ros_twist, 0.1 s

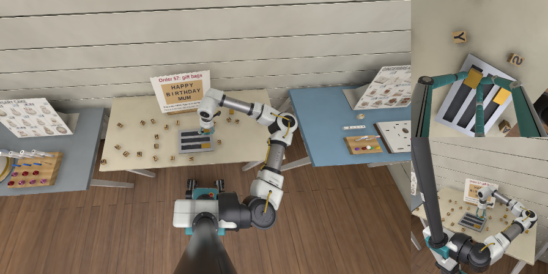R 480 -3 57, 0 1 -100, -100 -9 0, 19, tips 0 -35 201, 6 3 199, -5 4 200. Base. Camera 119 -4 918, 36 1 -93, 1 -100 0

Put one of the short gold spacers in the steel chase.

twist: {linear: {x: -0.003, y: -0.011, z: -0.060}, angular: {x: -0.08, y: 0.08, z: -0.08}}
gripper: {position: 0.004}
thumb: {thumb_x: 0.000, thumb_y: 0.000, thumb_z: 0.000}
index: {index_x: 0.000, index_y: 0.000, index_z: 0.000}
middle: {middle_x: 0.000, middle_y: 0.000, middle_z: 0.000}
cmd_vel: {linear: {x: 0.000, y: 0.000}, angular: {z: 0.00}}
